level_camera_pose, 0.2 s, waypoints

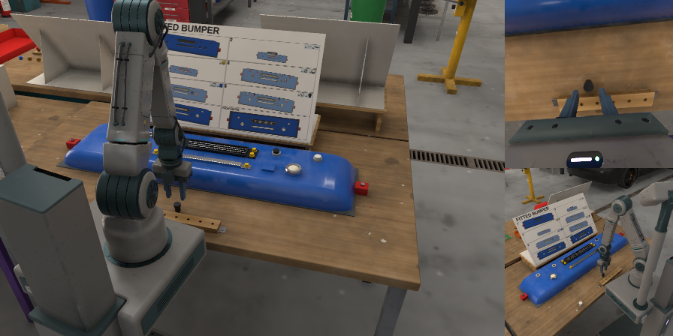R -241 826 1033, 0 100 0, 97 0 -25, 38. Base. Camera 890, 0 57 82, 100 0 0
R440706508500600500597500475038 B500500500

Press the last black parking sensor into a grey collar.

R440707508
